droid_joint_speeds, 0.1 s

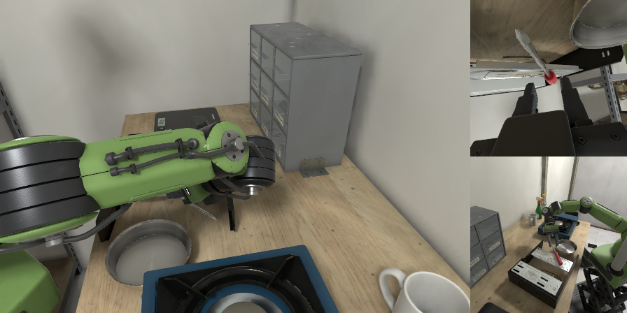R joints -28 70 59 61 21 85 53, 191 421 961, -81 9 -58, -11 -99 0, 36. Torso joints 193. Camera 563 84 1335, -48 69 -54, 83 56 -2

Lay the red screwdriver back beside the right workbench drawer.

[0.01, 0.12, 0.00, 0.05, -0.01, -0.10, -0.03, 0.62, 0.000]
